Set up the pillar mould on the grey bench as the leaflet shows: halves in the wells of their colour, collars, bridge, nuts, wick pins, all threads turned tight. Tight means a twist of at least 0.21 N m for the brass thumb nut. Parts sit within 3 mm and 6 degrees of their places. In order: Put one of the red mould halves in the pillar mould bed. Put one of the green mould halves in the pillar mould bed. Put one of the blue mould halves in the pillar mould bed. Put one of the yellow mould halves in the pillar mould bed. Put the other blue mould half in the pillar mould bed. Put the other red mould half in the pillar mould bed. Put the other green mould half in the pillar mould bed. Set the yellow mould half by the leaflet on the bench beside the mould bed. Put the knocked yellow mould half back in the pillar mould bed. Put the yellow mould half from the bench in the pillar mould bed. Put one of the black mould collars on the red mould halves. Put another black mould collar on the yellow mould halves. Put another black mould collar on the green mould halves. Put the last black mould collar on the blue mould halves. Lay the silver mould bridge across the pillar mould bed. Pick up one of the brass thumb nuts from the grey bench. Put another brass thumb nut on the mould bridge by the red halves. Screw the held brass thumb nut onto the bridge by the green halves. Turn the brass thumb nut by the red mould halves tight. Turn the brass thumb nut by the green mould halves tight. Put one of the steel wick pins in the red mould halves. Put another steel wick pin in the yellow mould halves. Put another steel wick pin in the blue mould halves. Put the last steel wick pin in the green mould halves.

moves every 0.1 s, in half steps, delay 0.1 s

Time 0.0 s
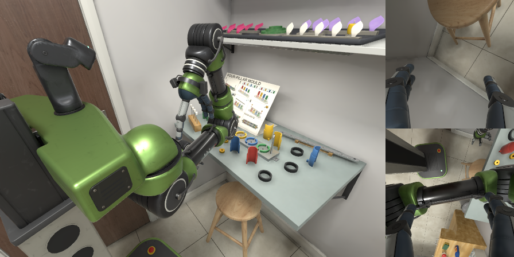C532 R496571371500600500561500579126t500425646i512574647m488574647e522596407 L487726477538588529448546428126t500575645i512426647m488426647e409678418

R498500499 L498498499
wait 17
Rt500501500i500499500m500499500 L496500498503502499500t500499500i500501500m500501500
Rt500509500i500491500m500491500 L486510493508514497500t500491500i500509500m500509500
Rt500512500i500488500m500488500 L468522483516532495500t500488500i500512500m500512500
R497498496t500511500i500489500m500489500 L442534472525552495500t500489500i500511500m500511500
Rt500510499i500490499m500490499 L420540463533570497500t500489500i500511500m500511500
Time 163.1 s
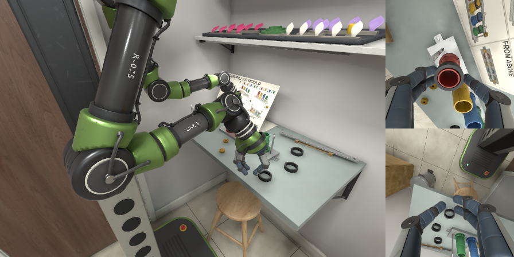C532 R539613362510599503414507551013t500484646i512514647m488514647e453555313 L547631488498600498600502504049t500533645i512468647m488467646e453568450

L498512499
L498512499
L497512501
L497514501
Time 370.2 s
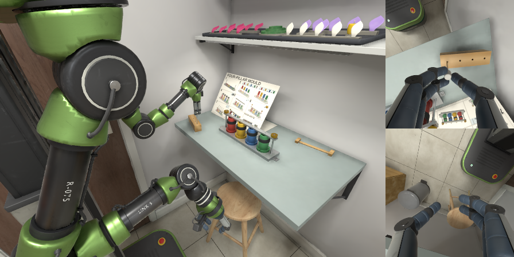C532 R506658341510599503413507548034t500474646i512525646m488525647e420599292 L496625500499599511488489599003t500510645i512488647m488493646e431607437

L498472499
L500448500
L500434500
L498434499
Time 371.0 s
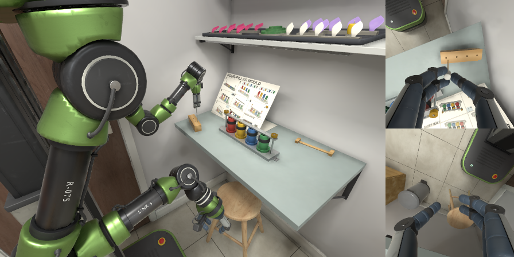C532 R506658341510599503413507548034t500474646i512525646m488525647e420599292 L496613500499599511488489599002t500509645i512488647m488493646e436605440

hold
Li500509496m500503499
hold
hold
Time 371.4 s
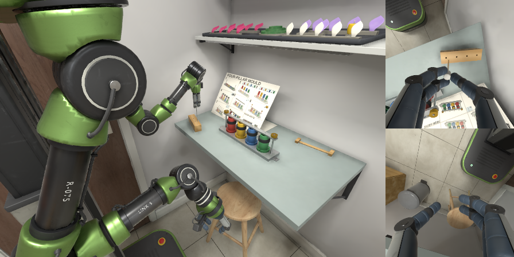C532 R506658341510599503413507548034t500474646i512525646m488525647e420599292 L496613500499599511488489599001t500509645i512488647m488494646e436605440

L509478491500504500500t500493497
L525460479497510501500i500510496
L554448456495522502500
L582448434494534503500
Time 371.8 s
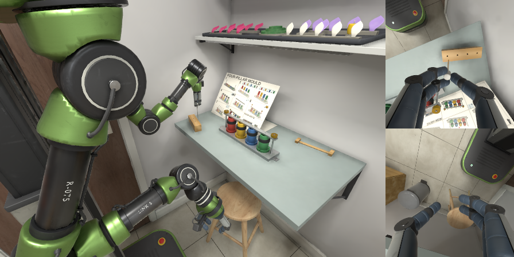C532 R506658341510599503413507548034t500474646i512525646m488525647e420599292 L500608498499599510493490599001t500509645i512488647m488494645e439603440

L604452417491542504500
L617458405493548505500
L623462397493550505500
L624466396495552504500
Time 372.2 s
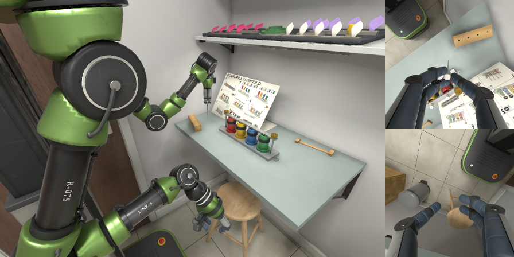C532 R506658341510599503413507548034t500474646i512525646m488525647e420599292 L515602486498600507514494599001t500509645i512488647m488494645e448599439

L625466394498550504500
L625468394499550502500
L624468393500550500500
L624470393501552498500
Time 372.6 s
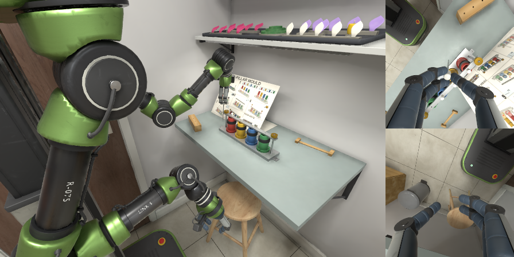C532 R506658341510599503413507548034t500474646i512525646m488525647e420599292 L535597469496600506541496591001t500509645i512488647m488494645e459592434

L624472393502552496500
L625474394500550496500
L626478397498550495500
L628484402497548494500
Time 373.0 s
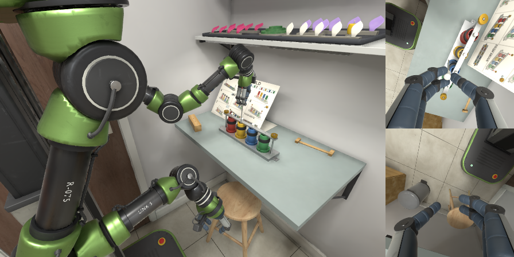C532 R506658341510599503413507548034t500474646i512525646m488525647e420599292 L556593452499600508565495576001t500509645i512488647m488494645e470583427

L619496415496546495500
L605506428495538497500
L575518451494528499500
L548526469494518499500
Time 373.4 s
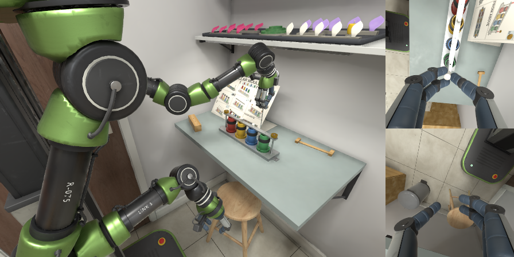C532 R506658341510599503413507548034t500474646i512525646m488525647e420599292 L576593438501600505582496557001t500509645i512488647m488494645e480568421

L523522487496510500500
hold
hold
hold
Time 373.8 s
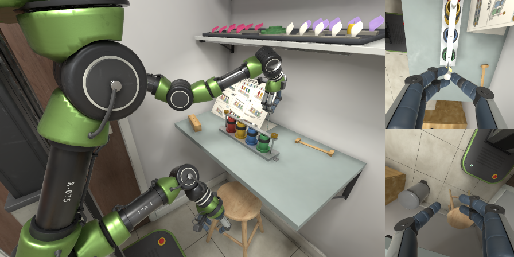C532 R506658341510599503413507548034t500474646i512525646m488525647e420599292 L580596436501600503584498554001t500509645i512488647m488494645e482566421

hold
Li500511495m500501500
L497498501
hold
hold
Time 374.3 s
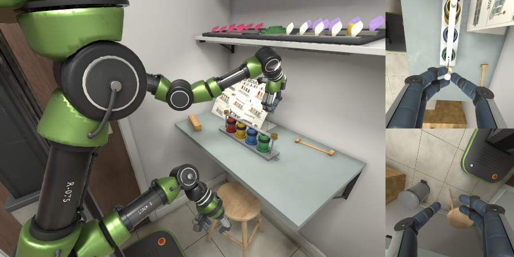C532 R506658341510599503413507548034t500474646i512525646m488525647e420599292 L580596436501600503584497554001t500509645i512488646m488494646e482566421

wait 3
L496498503
hold
hold
L495498502
L493498505498500499500
L491500509496500498500
L490500511
